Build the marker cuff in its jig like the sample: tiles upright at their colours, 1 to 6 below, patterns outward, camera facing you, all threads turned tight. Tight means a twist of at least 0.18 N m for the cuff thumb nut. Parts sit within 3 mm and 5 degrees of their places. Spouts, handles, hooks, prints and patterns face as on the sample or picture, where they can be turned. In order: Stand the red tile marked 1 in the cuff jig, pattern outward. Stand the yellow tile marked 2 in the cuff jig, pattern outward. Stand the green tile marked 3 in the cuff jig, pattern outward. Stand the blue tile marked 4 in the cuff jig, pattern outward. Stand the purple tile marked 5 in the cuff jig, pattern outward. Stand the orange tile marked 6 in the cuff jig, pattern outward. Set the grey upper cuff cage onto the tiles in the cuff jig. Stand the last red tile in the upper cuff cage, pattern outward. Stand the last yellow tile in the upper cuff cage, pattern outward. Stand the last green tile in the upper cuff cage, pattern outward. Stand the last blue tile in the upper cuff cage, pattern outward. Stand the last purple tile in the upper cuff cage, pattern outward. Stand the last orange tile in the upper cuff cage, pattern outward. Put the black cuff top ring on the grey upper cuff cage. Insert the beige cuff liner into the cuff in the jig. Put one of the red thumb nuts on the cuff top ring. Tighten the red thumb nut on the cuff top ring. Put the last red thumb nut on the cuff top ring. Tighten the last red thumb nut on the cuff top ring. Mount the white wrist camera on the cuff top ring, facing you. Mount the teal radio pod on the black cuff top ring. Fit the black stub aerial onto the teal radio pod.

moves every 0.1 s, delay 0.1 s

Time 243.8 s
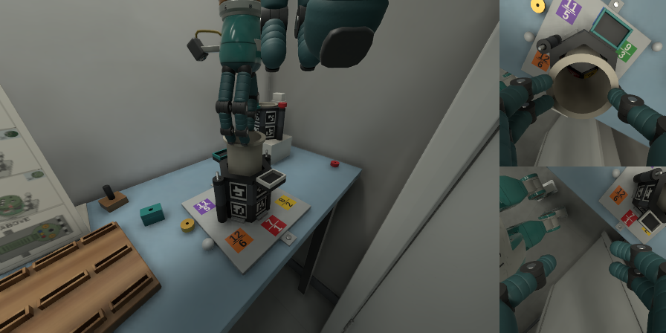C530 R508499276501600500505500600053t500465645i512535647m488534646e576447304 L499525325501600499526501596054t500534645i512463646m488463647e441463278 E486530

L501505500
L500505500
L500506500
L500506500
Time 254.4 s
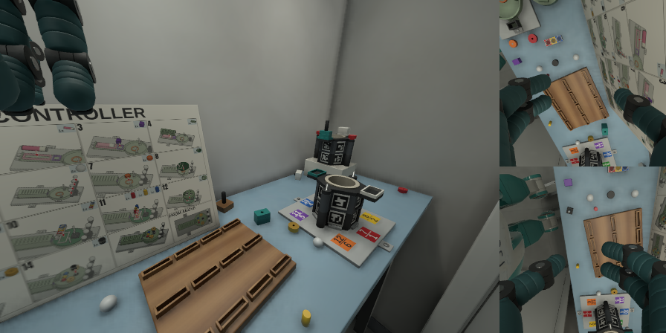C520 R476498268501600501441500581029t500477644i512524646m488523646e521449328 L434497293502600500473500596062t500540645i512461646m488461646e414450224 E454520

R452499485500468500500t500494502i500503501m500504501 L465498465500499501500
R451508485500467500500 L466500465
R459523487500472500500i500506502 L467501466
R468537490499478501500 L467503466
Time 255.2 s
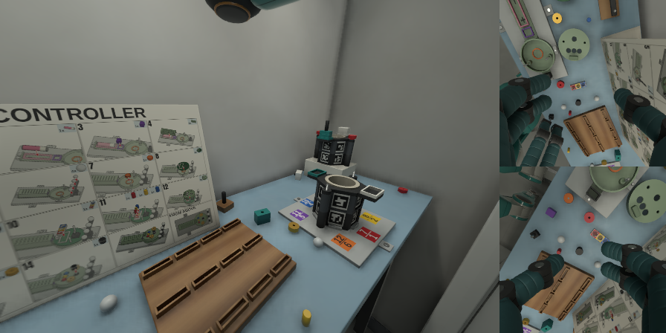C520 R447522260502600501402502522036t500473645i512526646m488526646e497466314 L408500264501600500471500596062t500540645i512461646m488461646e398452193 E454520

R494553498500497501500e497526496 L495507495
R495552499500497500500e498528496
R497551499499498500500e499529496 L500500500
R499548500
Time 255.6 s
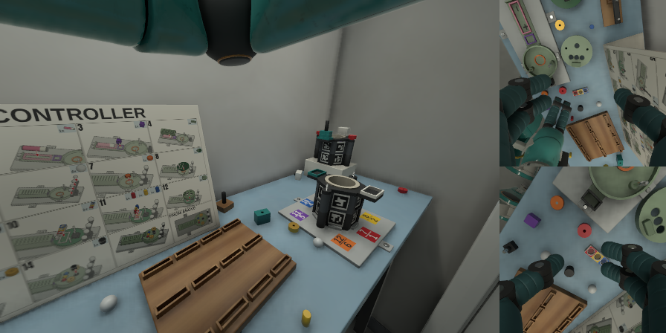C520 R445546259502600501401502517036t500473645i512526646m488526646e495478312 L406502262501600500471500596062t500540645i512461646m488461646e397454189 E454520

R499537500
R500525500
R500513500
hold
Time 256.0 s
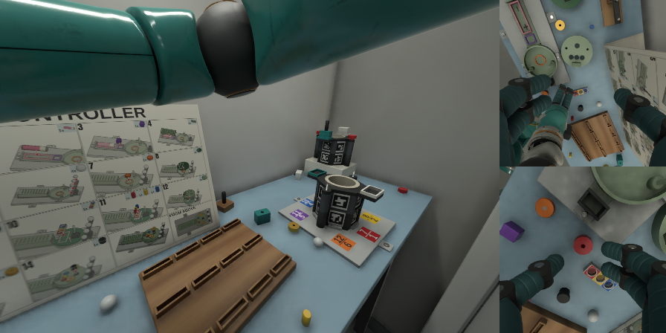C520 R445560259502600500401502516036t500473645i512526646m488526646e495488311 L406502262501600500471500596062t500540645i512461646m488461646e397454189 E454520

R500500500
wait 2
R500507501
R500514501500500501500
R501517501
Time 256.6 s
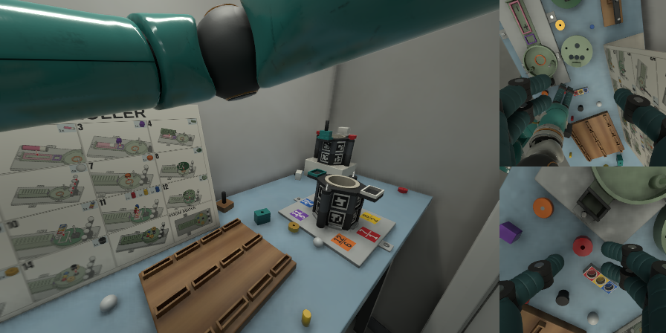C520 R444562259501600501401501516036t500473645i512526646m488526646e496489311 L406502262501600500471500596062t500540645i512461646m488461646e397454189 E454520

R500516501
R500515500
R500513500
R501509500
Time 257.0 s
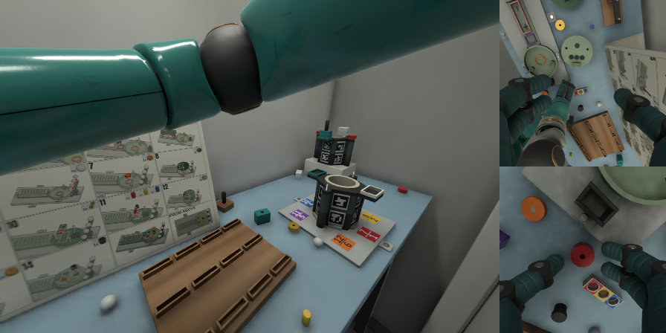C520 R444569259500600501401500516036t500473645i512525646m488526646e496493310 L406502262501600500471500596062t500540645i512461646m488461646e397454189 E454520

hold
Ri500503503
Ri500504503
Rt500504500i500501503m500496500
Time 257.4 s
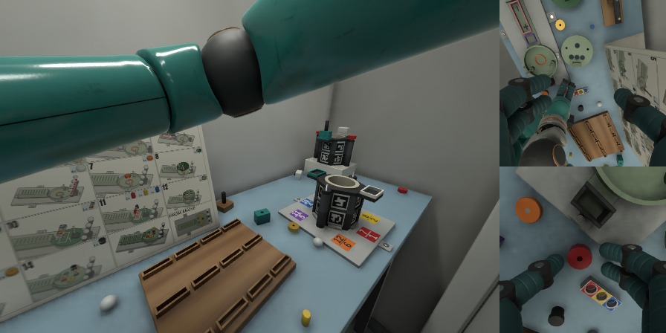C520 R442569259499600500402499517035t500473645i512524644m488526646e496493309 L404501262501600500472500596062t500540645i512461646m488461646e395453189 E454520

Rt500505500i500499503
Rt500505500m500495500
Rt500505500m500495500
Rt500505500i500499502m500496500
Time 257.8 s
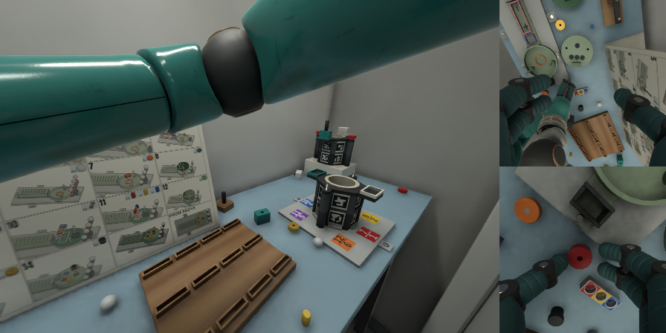C520 R444569260499600500401499517028t500478645i512523645m488522646e497494310 L406502262501600500471500596062t500540645i512461646m488461646e397454189 E454520

Rt500505500i500499502m500495500
Rt500505500m500495500
Rt500505500m500495500
Rt500505500m500495500
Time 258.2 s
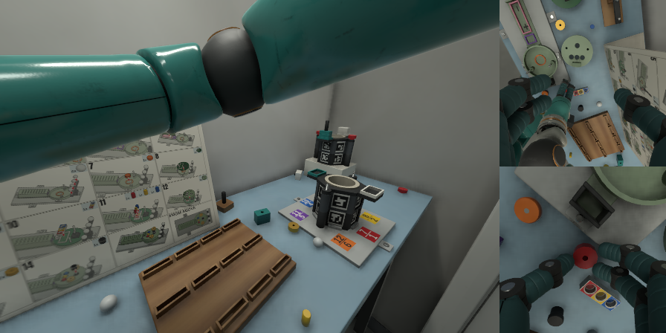C520 R444569260498600500401498517019t500484645i512523645m488516647e497494310 L406502262501600500471500596062t500540645i512461646m488461646e397454189 E454520

Rt500499500m500501500
Rt500503499i500501502m500497499
Rt500505498i500499501m500495498
hold
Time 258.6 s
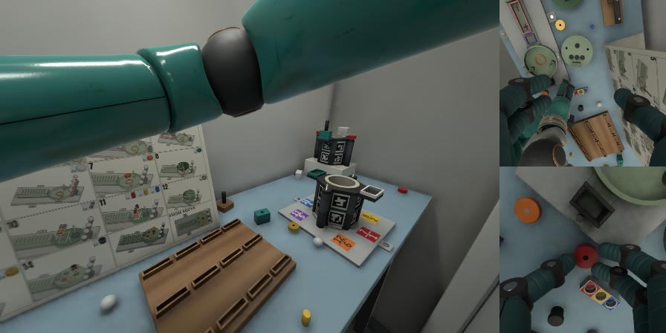C520 R444569260499600500401499517017t500485645i512523645m488516647e497494310 L406502262501600500471500596062t500540645i512461646m488461646e397454189 E454520

hold
hold
hold
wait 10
R503497499500499498500
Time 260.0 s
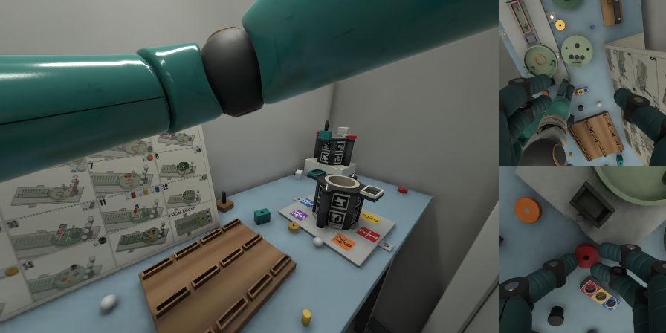C520 R444569260499600500401499517015t500487645i512523644m488515646e497494310 L406502262501600500471500596062t500540645i512461646m488461646e397454189 E454520

R504486500
R504469503500497499500t500503499i500498500e500479507
R507458505500495499500t500503499i500497500m500497500
R513457508500491499500t500500501i500499501m500500501
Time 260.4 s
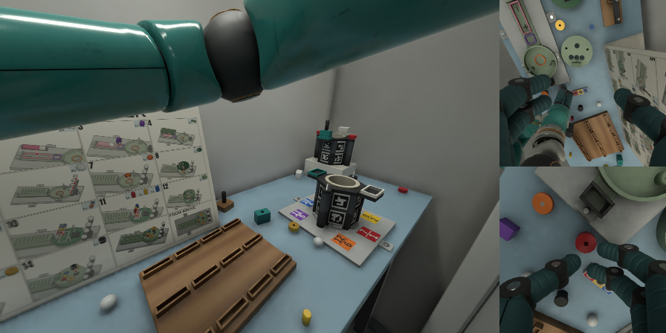C520 R446559260500600500401500513009t500490644i512522645m488511645e497489312 L406501262501600500471500596062t500540645i512461646m488461646e397454189 E454520

R510474507500493499500t500501502i500498501m500498501
R503492503t500501502i500497501m500497501
Rt500503501i500496501
R500501499500500500500t500504500i500495500m500496500
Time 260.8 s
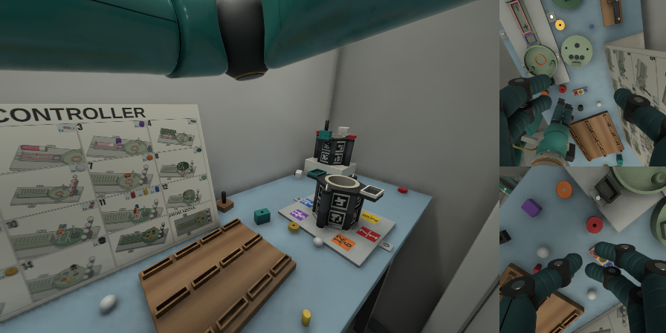C520 R447549262501600500400501507006t500491646i512519647m488509646e498481315 L404501262501600500472500596062t500540645i512461646m488461646e395453189 E454520

Ri500495500m500496500
Ri500494500
R500500500t500496500i500494500m500503500 L500500500
R499499499500487500500t500486500i500504500m500512500
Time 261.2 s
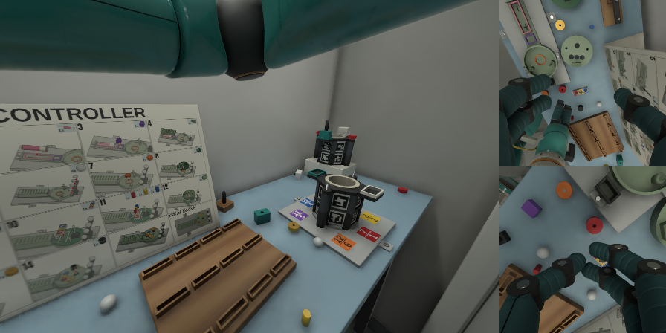C520 R449550262500600500400500506000t500494646i512513647m488506647e499482316 L406501262501600500471500596062t500540645i512461646m488461646e397454189 E454520

R498498499500470500500t500479500i500514500m500520500
R498499498500459500500
R498500498500453500500m500511500
R497500498500451500500
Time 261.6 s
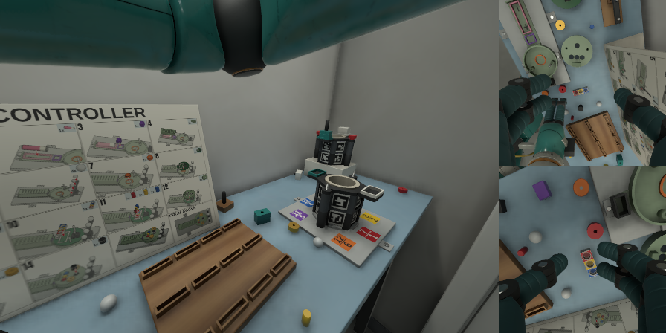C520 R448549262501600501409501459032t500475646i512524647m488523647e498481315 L406501262501600500471500596062t500540645i512461646m488461646e397454189 E454520

R497500498500451500500e496493497
R497500498500451500500
R497500498499451500500
R498502498499451500500
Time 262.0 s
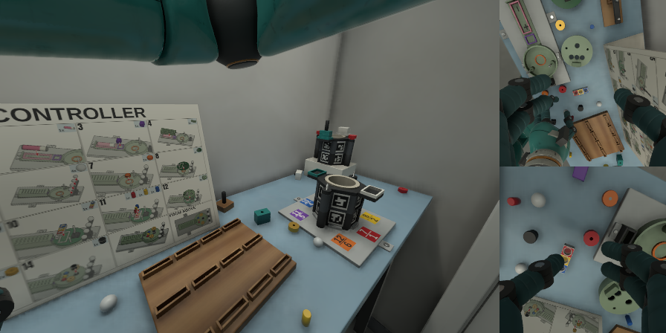C520 R446549261501600501461501408036t500473646i512526647m488526647e497479314 L406501262501600500471500596062t500540645i512461646m488461646e397454189 E454520

R497503498500452500500
R497505498500452500500e496497496
R497507498500451500500e497497497
R497513498500453501500e497504496
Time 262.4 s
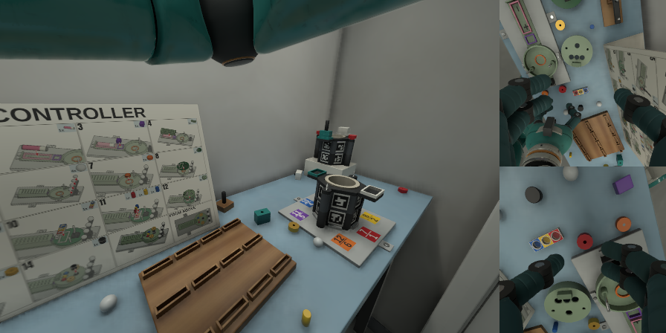C520 R445551260501600501533500406036t500473646i512526647m488526647e495478313 L406501262501600500471500596062t500540645i512461646m488461646e397454189 E454520

R498521498499458500500e497510496
R499524498499471500500
R499521499500486500500
R499513500
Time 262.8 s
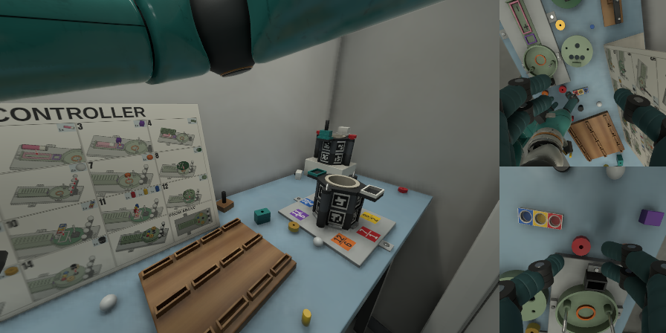C520 R445559259502600501576499436036t500473646i512526647m488526647e494481311 L406501262501600500471500596062t500540645i512461646m488461646e397454189 E454520

R501506500
hold
R500500500
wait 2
R498506499500500501500
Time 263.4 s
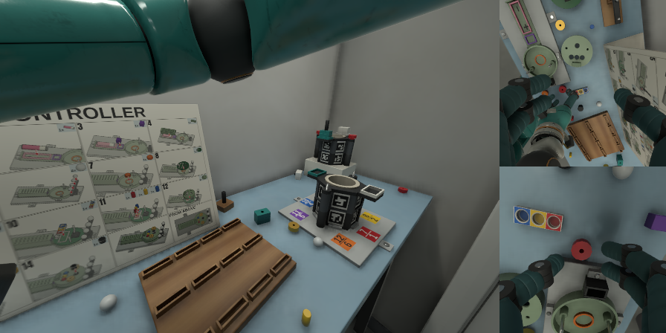C520 R445562259501600501577499437036t500473646i512526647m488526647e494484310 L406501262501600500471500596062t500540645i512461646m488461646e397454189 E454520

R497511499
R498514499
R499513499
R500513500499500500500
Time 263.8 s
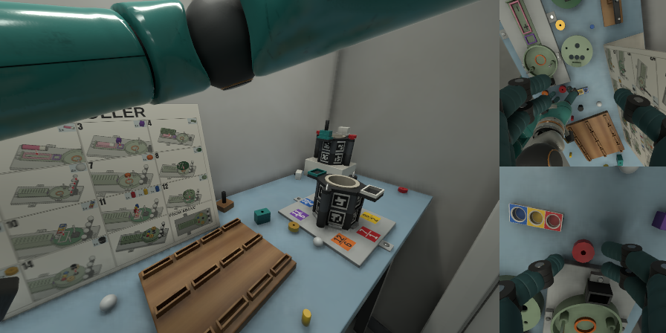C520 R444566259501600501577500437036t500473646i512526647m488526647e494486309 L406501262501600500471500596062t500540645i512461646m488461646e397454189 E454520

R500511500
R500507500
hold
hold
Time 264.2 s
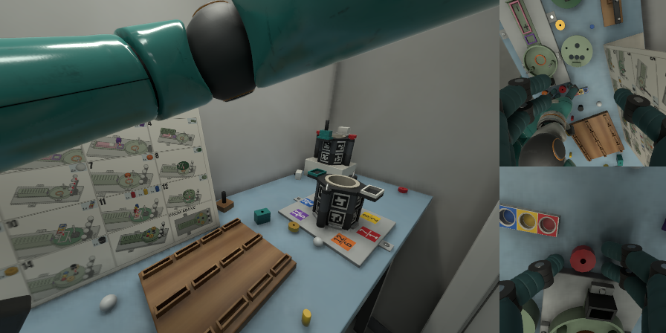C520 R444570259501600500578500437036t500473646i512526647m488526647e494489309 L406501262501600500471500596062t500540645i512461646m488461646e397454189 E454520

hold
Rt500505500i500494500m500495500
hold
Rt500505500i500494500m500495500
Rt500505500i500494500m500495500
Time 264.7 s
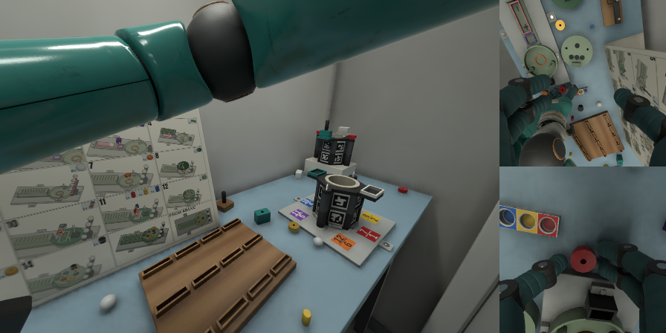C520 R444570259501600500578500437028t500477646i512522647m488522647e494489309 L406501262501600500471500596062t500540645i512461646m488461646e397454189 E454520

Rt500505500i500494500m500495500
Rt500505500i500494500m500495500
Rt500505500i500494500m500495500
Rt500502499i500498499m500499499
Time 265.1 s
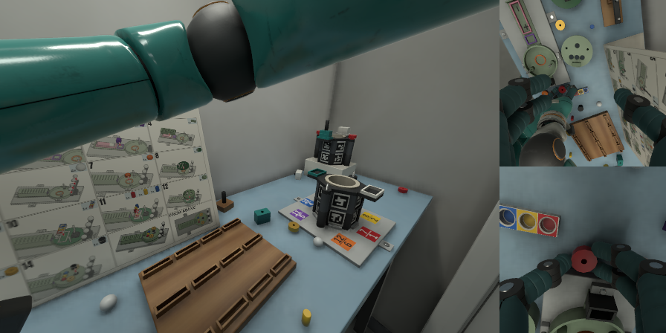C520 R444570259501600500578500437019t500481646i512516647m488518647e494489309 L406501262501600500471500596062t500540645i512461646m488461646e397454189 E454520

Rt500506497i500495497m500496498
Rt500511495i500491496m500492497
Rt500514495i500489496m500490497
hold
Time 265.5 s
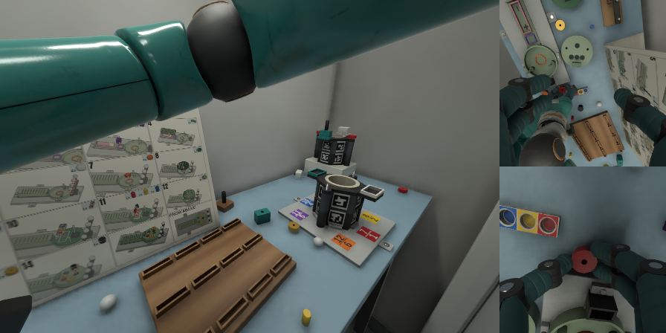C520 R444570259501600500578500437017t500482645i512515647m488517646e494489309 L406501262501600500471500596062t500540645i512461646m488461646e397454189 E454520

hold
Rt500512495
hold
hold
R500491500
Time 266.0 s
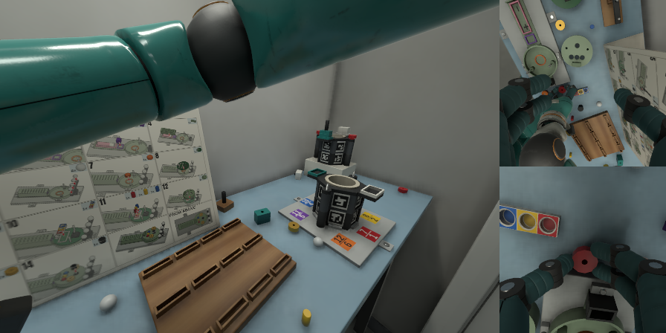C520 R444570259501600500578500437016t500483645i512515647m488517646e494489309 L406501262501600500471500596062t500540645i512461646m488461646e397454189 E454520

R501479500
R504467503
R508459506
R514456510e511470516
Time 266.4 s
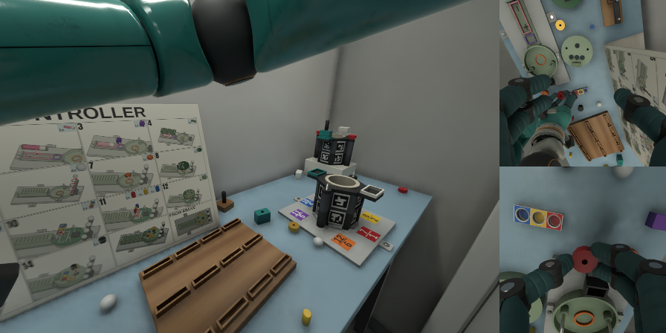C520 R445559260500600500577500437016t500483645i512515647m488517646e495484311 L406501262501600500471500596062t500540645i512461646m488461646e397454189 E454520

R520458515
R525462519
R530468523
R534474526
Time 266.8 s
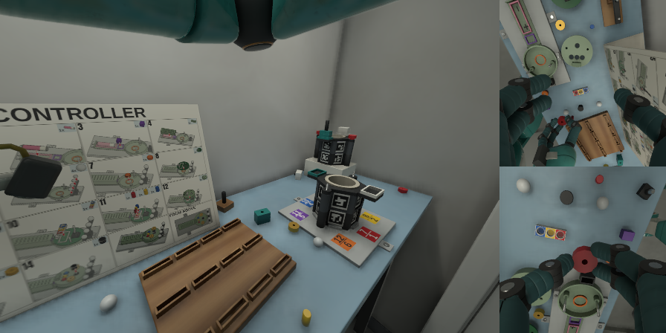C520 R454541267500600500577500437016t500483645i512515647m488517646e502472320 L406501262501600500471500596062t500540645i512461646m488461646e397454189 E454520

R536479527
R538484528
R539488529e546486520
R539491530501499500500
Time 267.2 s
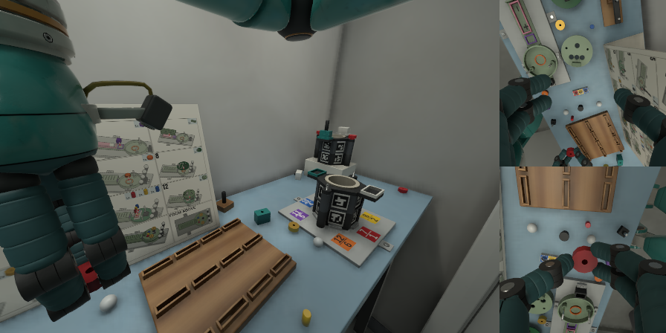C520 R470533279500600500577500437016t500483645i512515647m488517646e520466331 L406501262501600500471500596062t500540645i512461646m488461646e397454189 E454520

R539493531
R539496530500500499500
R539497530
R540498530
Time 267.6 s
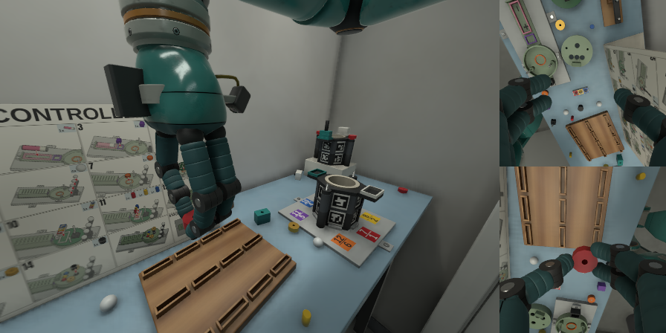C520 R488530293500600500578500437016t500483645i512515647m488517646e543461338 L406502262501600500471500596062t500540645i512461646m488461646e397454189 E454520

R540500530
R539501530
R539501531
R539501531
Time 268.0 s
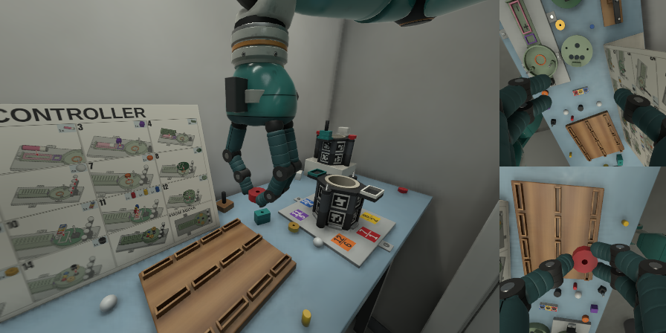C520 R506530307500600500578500437016t500483645i512515647m488517646e569459338 L406502262501600500471500596062t500540645i512461646m488461646e397454189 E454520

R539501530
R539501530500499500500
R539502531
R539503531
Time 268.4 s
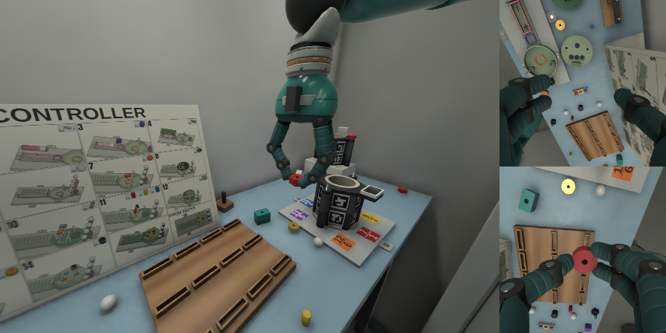C520 R524530320500600500578499438016t500483645i512515647m488517646e593454328 L406502262501600500471500596062t500540645i512461646m488461646e397454189 E454520

R538504531
R537506529
R533508526501500500500
R522511518
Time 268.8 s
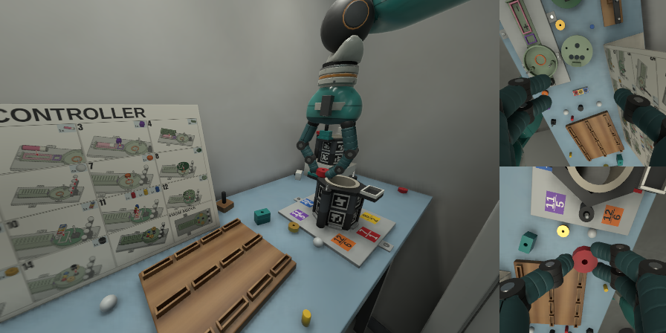C520 R541533334501600499578499438016t500483645i512515647m488517646e607448317 L406502262501600500471500596062t500540645i512461646m488461646e397454189 E454520

R511513509
R504509504
hold
hold
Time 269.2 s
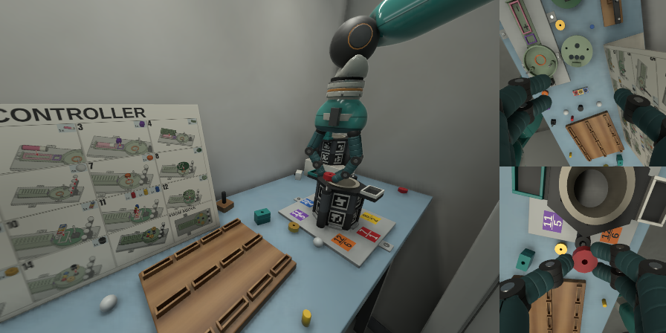C520 R545537338501600500578499438016t500483645i512515647m488517646e609447314 L406502262501600500471500596062t500540645i512461646m488461646e397454189 E454520

hold
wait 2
R500502501499500499500t500511496m500490496
R500504502498500499500
R500505502498500499500
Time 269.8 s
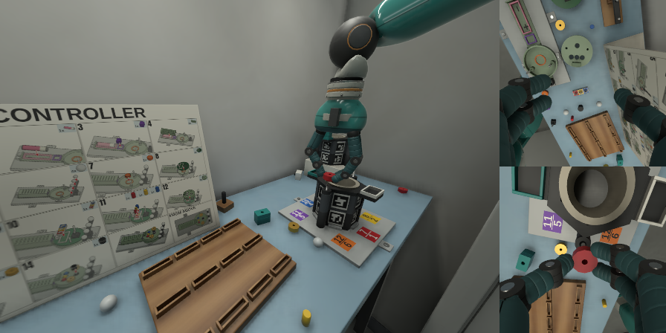C520 R545537338501600500578499438016t500483645i512515647m488517646e609447315 L406501262501600500471500596062t500540645i512461646m488461646e397454189 E454520

R500505501499500499500t500509496i500491497m500492497
R500505501t500508498i500493498m500494498
R500505501t500508497
R500505500
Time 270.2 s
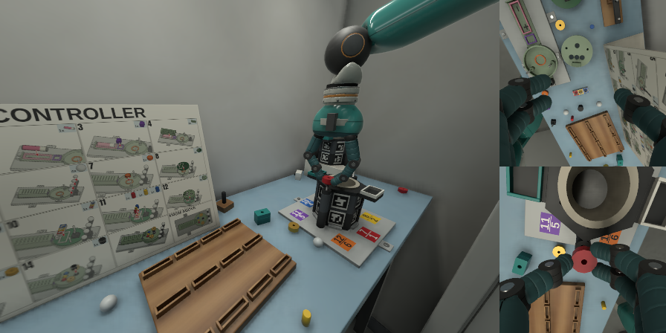C520 R546539338503600498578496438016t500482645i512515647m488516646e607449316 L406502262501600500471500596062t500540645i512461646m488461646e397454189 E454520

R500505500
R500505500
R500505500
hold
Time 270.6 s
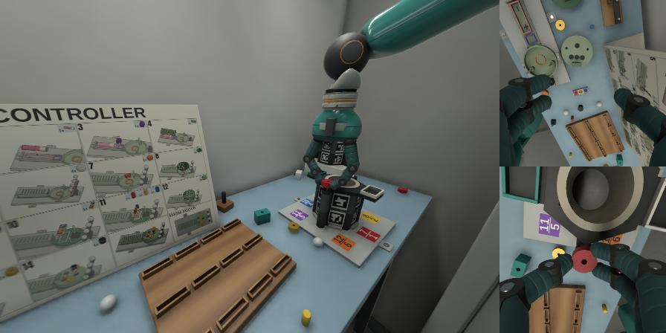C520 R546542338503600498578496438016t500482645i512515647m488516646e607449317 L406502262501600500471500596062t500540645i512461646m488461646e397454189 E454520

R500501500i500492497m500492497
Rt500510497i500491497
Rt500508497i500492497
R500501500500503500500t500512495i500490496m500490496
R500501500499515500500t500518492i500485494m500485494
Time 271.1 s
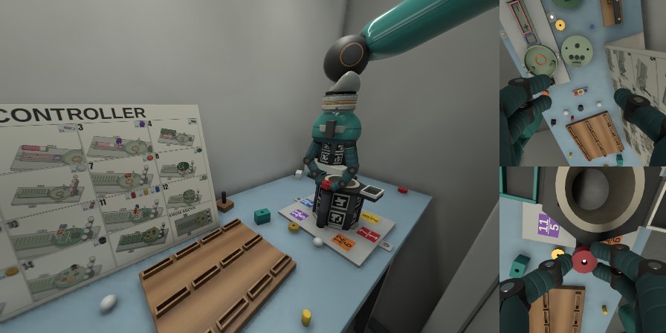C520 R546542338503600498578496437016t500483645i512515647m488516646e607449317 L406502262501600500471500596062t500540645i512461646m488461646e397454189 E454520

R500501501499529500500t500520491i500484493m500484494
R501501501499542500500
R501500500499552500500
R501501500499556500500
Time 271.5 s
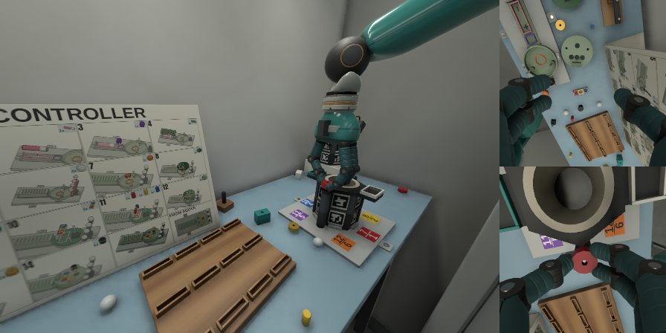C520 R546542338501600496538496408014t500484645i512514646m488516646e607449317 L406502262501600500471500596062t500540645i512461646m488461646e397454189 E454520

R501501500499557500500
R501500500499557500500
R501501500498556500500e503501497
R501501499498556500500
